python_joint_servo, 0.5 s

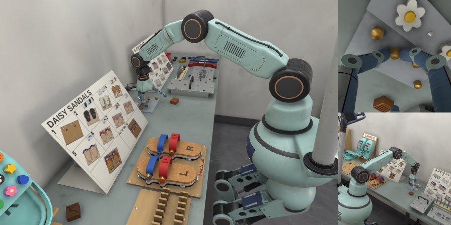R joints 18 52 65 0 54 65, 567 -210 12, -4 -5 -100, 13 -99 4, 80, tips 0 -16 147, 14 9 147, -96 56 128. Torso joints 203. Base. Camera 201 724 587, 21 -81 -54, -97 -24 -1
arm.servo_j([0.314, 0.906, 1.141, 0.000, 0.947, 1.127])
arm.gripper.move(0.080)
arm.move_thumb(0.000, -0.016, 0.147)
arm.move_index(0.014, 0.009, 0.147)
arm.move_middle(-0.096, 0.056, 0.128)
torso.move(0.203)
base.move(0.000, 0.000, 0.000)

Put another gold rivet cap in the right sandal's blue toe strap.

arm.gripper.move(0.064)
arm.move_thumb(0.000, -0.012, 0.145)
arm.move_index(0.009, 0.003, 0.144)
arm.move_middle(-0.097, 0.057, 0.126)
